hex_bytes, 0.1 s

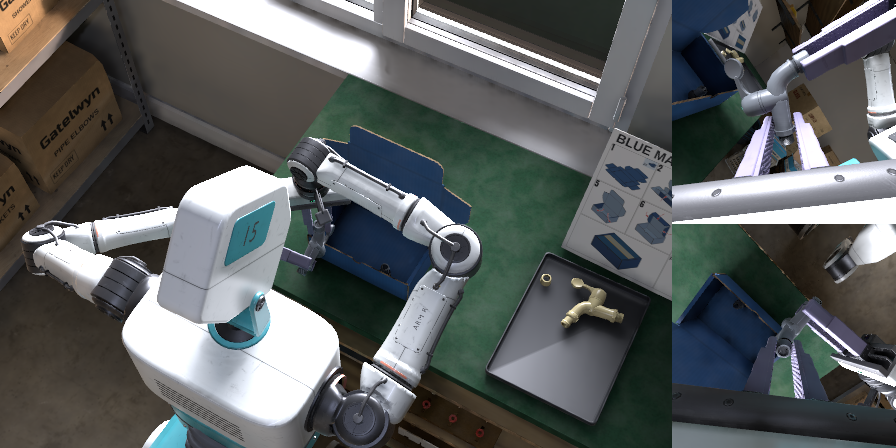R -88 1576 970, 1 100 9, -99 2 -11, 22. L -116 1647 925, 91 3 -42, -16 -90 -40, 28. Base. Camera 2549, -3 85 53, 100 3 0

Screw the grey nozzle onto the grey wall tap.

8027FE8097CE84C802FFF800800800800800800FFB800800800
